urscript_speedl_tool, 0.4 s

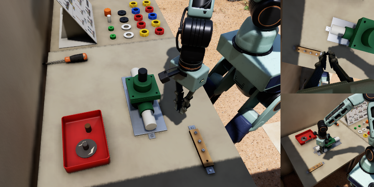R 138 605 495, 0 100 -1, -66 0 75, 10. Base. Camera 717, 0 74 67, 100 -1 0

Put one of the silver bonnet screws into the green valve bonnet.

speedl(in_tool([-0.051, 0.229, -0.055, 0.00, 0.00, 0.00]), a=5)
rq_move(254)
set_base([0.000, 0.000, 0.000])
